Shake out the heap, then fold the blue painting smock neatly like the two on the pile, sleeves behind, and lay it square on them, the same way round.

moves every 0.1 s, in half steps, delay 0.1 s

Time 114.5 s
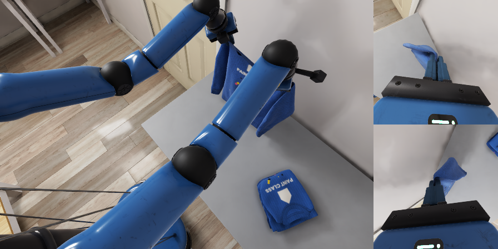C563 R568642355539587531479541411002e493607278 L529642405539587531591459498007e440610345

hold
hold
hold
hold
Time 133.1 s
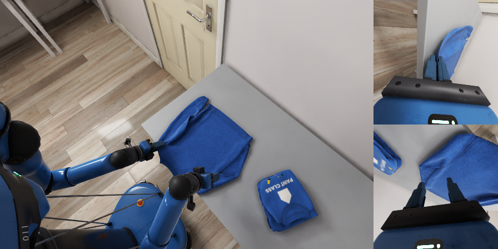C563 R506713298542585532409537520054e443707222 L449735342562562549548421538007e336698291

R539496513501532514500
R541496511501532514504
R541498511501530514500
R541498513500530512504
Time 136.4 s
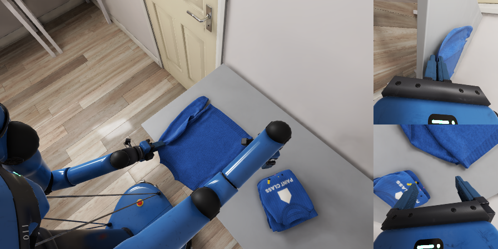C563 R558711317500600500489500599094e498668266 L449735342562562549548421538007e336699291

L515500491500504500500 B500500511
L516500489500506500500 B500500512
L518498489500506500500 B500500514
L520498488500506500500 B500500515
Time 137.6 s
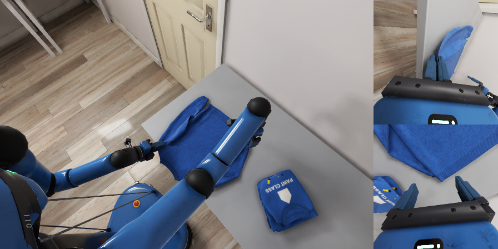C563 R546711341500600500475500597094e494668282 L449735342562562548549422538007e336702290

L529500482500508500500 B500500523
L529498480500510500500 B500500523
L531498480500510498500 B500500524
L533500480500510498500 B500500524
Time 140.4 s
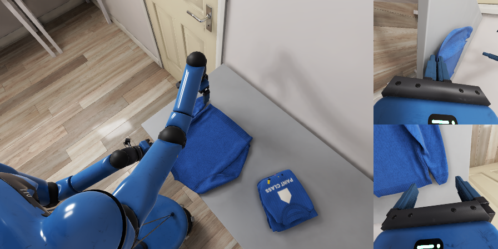C563 R496711395500600500438500579094e471668320 L448735342562562549548421539007e340707281

hold
hold
L500498500
hold
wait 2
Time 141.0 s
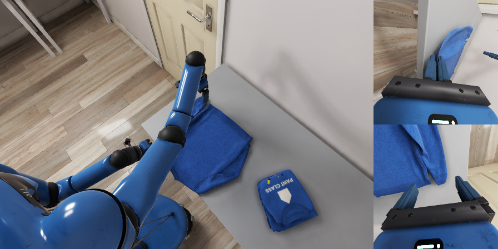C563 R495711395500600500438500578094e471668320 L449735342562562549548421539007e340707281

hold
R513532504
R525562506
R530570507
R526564507
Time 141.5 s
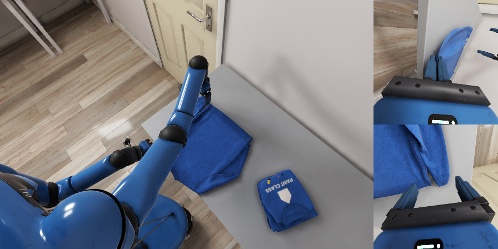C563 R498720396500600500438500578094e472667321 L448735342562562549548421539007e340707281

R517554505
R513544502
R509536502
R505530503
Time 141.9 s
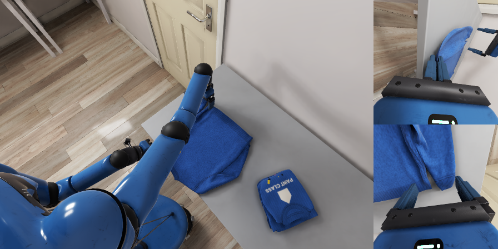C563 R502732397500600500438500578094e475663322 L449735342562562549548421539007e340707281

R500526502500502500500
R500522502
R500518500
R500512500
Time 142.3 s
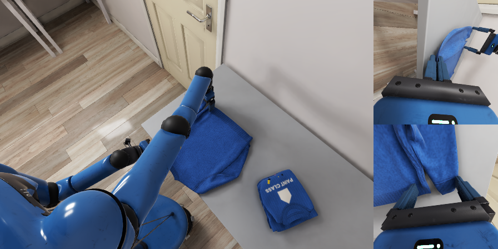C563 R503737398500600500439500579094e476657325 L449735342562562549548421539007e340707281

hold
hold
hold
hold
R500502500
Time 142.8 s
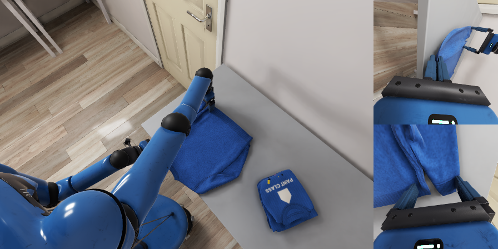C563 R503738398500600500439500579094e477655326 L449735342562562549548421539007e340707281

R500504500
hold
hold
hold
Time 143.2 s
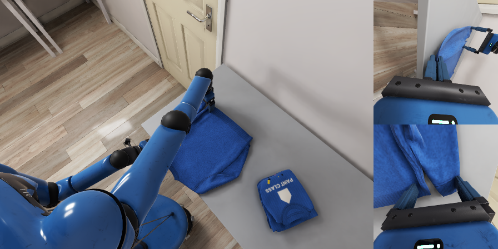C563 R503739398500600500439500579094e477652327 L449735342562562549548421539007e340707281

hold
R500502500
R500504498
Re501492504
hold
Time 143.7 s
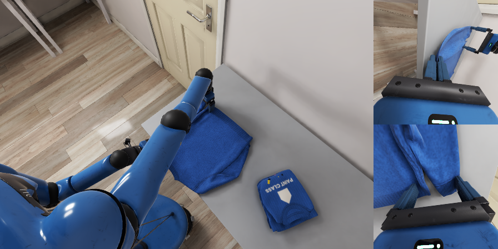C563 R503739398500600500439500579094e477652328 L448735342562562549548421539007e340707281

hold
R504502497500500500490e498522490
R505502493500500500490
R506502491500500500490
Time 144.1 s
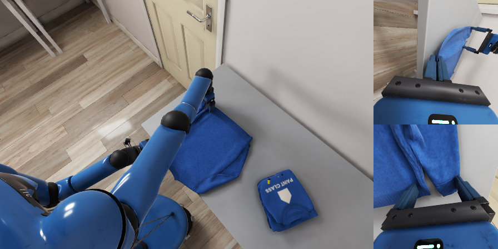C563 R503739398500600500439500579094e477652327 L448735342562562549548421539007e340707281

R506502489
R506504491500500500490
R506502491500500500490
R506502491500500500490
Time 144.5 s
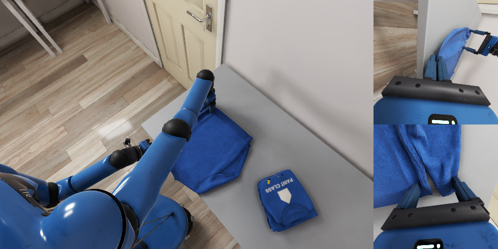C563 R504739396500600500439500579084e477660324 L448735342562562549548421539007e340707281

R506502491500500500490
R506502491500500500490
R506502489498500500490
R508504488498498500490
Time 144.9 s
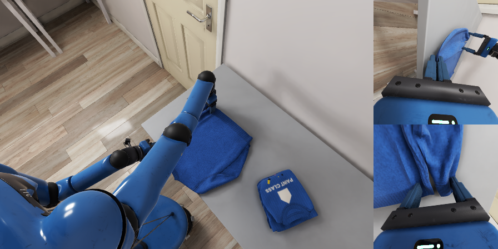C563 R506739394500600500439500579074e477664321 L448735342562562549548421539007e340707281

R508502490
R506502491500500500500
R506504491500500500490
R506502491500500500490
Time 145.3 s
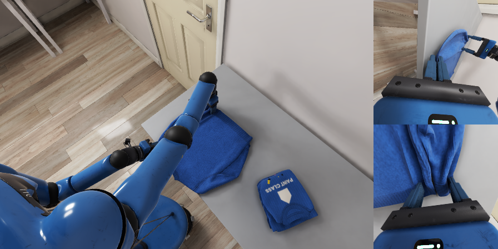C563 R507739392500600500438500579057e477666320 L448735342562562549548421539007e340707281

R504502491500500500490
R503502493500500500490
R502502498500500500490
R502502500500500500490
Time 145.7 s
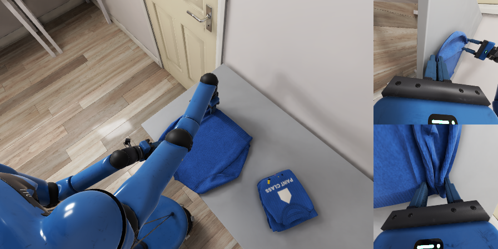C563 R508739391500600500438500579037e477668318 L448735342562562549548421539007e340707281

R500502500500500500490
R500502500500500500490
R500502500500500500490
R500502500500500500490
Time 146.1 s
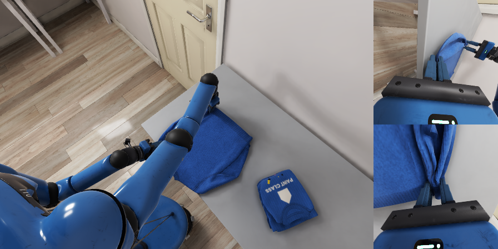C563 R508739391501600500438500579017e477668318 L448735342562562549548421539007e340707281

R500502500500500502493
R498502500500500502493
hold
hold
hold
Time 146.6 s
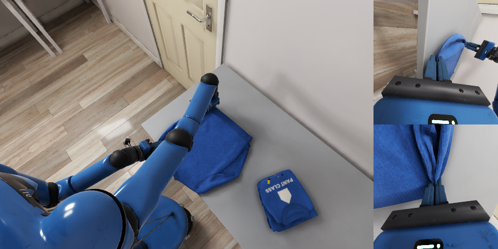C563 R508739391500600500438500579007e477668318 L448735342562562549548421539007e340707281

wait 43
R502498498500500502500 L500496500511508504500
R502492498505500503500 L502492500520514509500
R502488498507500505500 L502492500524516510500
R501486496505500505500 L502490498525516512500
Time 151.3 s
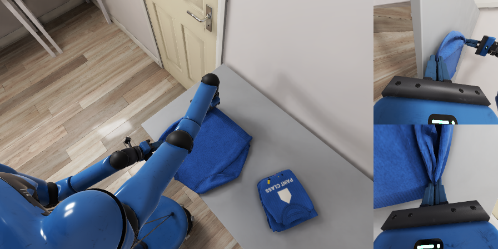C563 R508738391499600502438498579007e478670317 L449734342563560550552420530007e339707280

R503484495505500505500 L502490498525518512500
R504488497507500505500 L502492498524518510500
R502488498505500505500 L502492498524516510500
R503488495505500503500 L504492497526516509500
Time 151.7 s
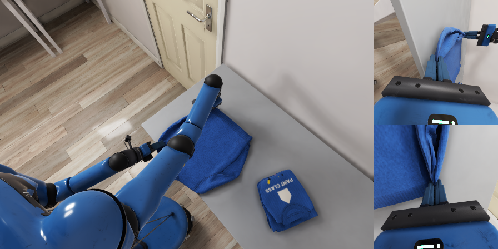C563 R509735390494600507439491579006e478673313 L449732342565555553562422505007e338707280

R503488495507500503500 L504492497526518509500
R503488495505500505500 L503492495524518510500
R503488495505500505500 L503492495524516510500
R503488495507500505500 L503492495524516510500
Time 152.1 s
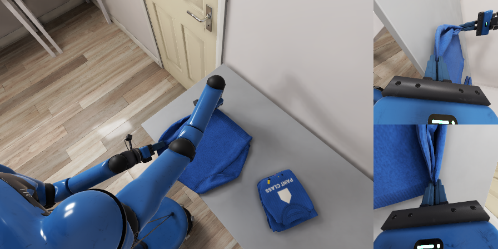C563 R510733389491599511439486578006e479675311 L450730341568549554567428481007e336707280

R505490493507500507500 L504492497525514512500
R505488493507500507500 L504492497526512511500
R505488495509500506500 L503492495528512511500
R505488495509500506500 L503492493526512511500
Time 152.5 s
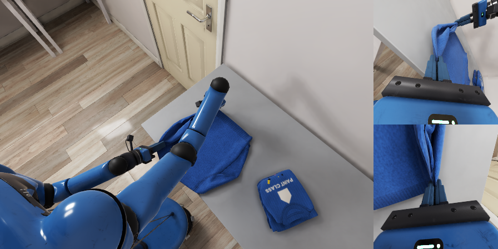C563 R511730388487598517440479577006e480678308 L451729340570544556570440461007e335707279

R505488493510500508500 L505492493526510511500
R505488493510500508500 L505492495527510513500
R506488491509500506500 L505492495527512513500
R506488491507500507500 L507492493528512511500
